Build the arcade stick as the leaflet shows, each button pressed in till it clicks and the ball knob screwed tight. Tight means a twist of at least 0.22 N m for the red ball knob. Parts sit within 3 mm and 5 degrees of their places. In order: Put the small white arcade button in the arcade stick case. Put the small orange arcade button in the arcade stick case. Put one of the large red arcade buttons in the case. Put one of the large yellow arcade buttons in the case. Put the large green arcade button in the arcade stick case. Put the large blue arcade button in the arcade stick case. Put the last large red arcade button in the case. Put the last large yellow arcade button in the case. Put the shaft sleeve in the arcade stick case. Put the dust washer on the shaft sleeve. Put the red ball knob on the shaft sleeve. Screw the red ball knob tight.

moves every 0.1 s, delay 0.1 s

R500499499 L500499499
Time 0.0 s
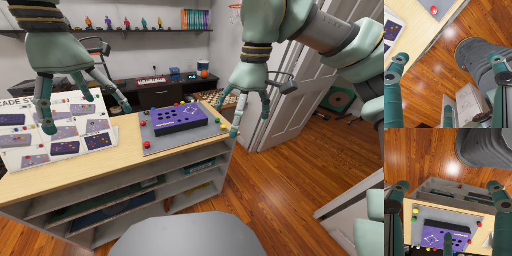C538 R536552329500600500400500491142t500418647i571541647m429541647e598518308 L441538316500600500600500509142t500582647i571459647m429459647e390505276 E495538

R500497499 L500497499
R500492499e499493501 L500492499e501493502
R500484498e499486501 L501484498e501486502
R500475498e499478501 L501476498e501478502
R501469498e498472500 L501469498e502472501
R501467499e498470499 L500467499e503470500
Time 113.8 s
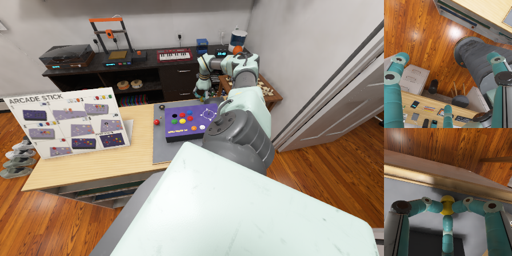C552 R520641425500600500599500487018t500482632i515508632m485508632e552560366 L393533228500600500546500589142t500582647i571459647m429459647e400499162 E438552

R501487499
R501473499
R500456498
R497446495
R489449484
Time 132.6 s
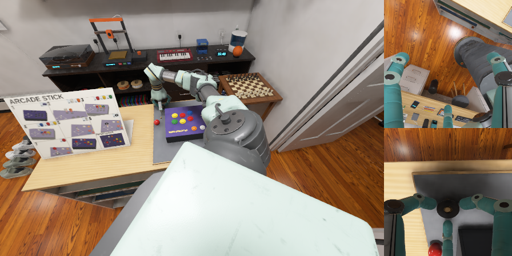C552 R453645405500600500593500463042t500471633i525515633m475514632e512578366 L394533228500600500546500589142t500582647i571459647m429459647e400500162 E438552

Rt500506500i496497500m504498500
Ri496497500m504498500
Rt500498500i499500500m500501500
Rt500500498i497499498m503499498
Rt500502498i495498497m505498497
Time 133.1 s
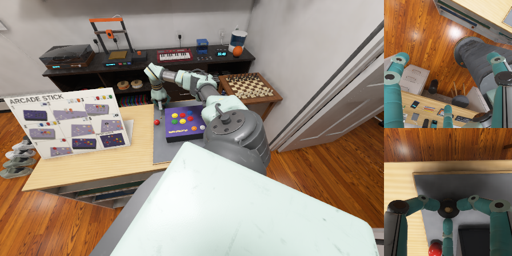C552 R453644405500600500593500463033t500476633i522512633m478512633e512577366 L394533228500600500546500589142t500582647i571459647m429459647e400500162 E438552

hold
hold
R500492499t500501499i497499499m503498499
R500485499
R500477499
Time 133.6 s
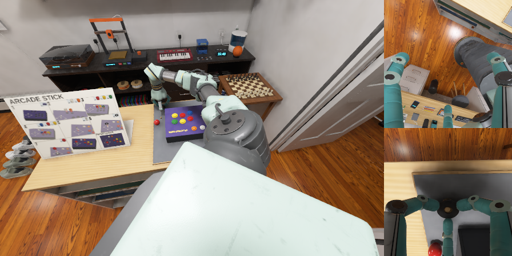C552 R453644405500600500593500463033t500475632i521512632m478512632e512577366 L394533228500600500546500589142t500582647i571459647m429459647e400500162 E438552

R501471498
R501459498
R504450498
R515447493
R530454488499499500500
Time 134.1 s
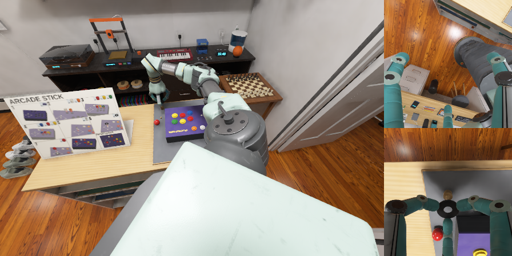C552 R453631405500600500593500464033t500475632i521512632m478512632e514571368 L394533228500600500546500589142t500582647i571459647m429459647e400500162 E438552

R545469482499497500500
R556484479499496500500i497498498m504499498
R562494476500496500500t500502499
R563498475500496499500i496498498m505498498
R563498475500495500500
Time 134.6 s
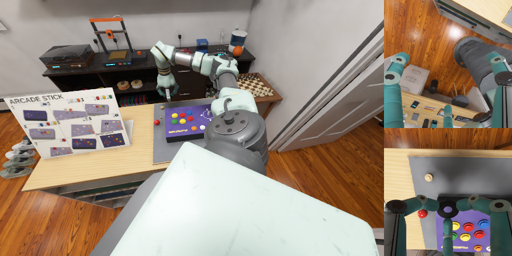C552 R471620398500600500594500467033t500475632i521512632m478512632e536563369 L394533228500600500546500589142t500582647i571459647m429459647e400500162 E438552

R563498475499495500500
R563497475499496500500
R563498475499496500500
R563498475499496500500m504498498
R563498476499496500500t500501500i497499499m503499498
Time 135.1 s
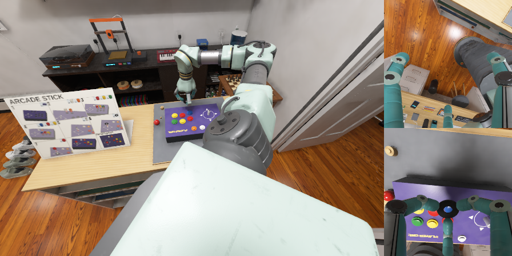C552 R494619389500600501596500473033t500475632i521512632m478512632e562549362 L394533228500600500546500589142t500582647i571459647m429459647e399500162 E438552

R562498476500496500500
R558499478500496500500
R545504482
R530509487499498500500
R515509492
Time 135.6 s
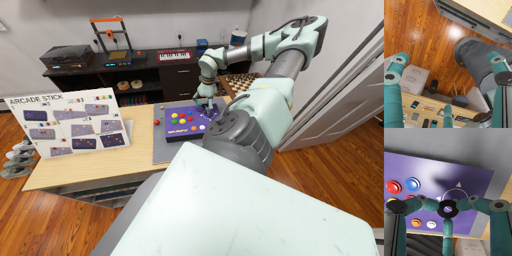C552 R520620380500600500598500478033t500475632i521512633m479512632e579531350 L393533228500600500546500589142t500582647i571459647m429459647e399500163 E438552

R507505497
hold
hold
R501498498
hold
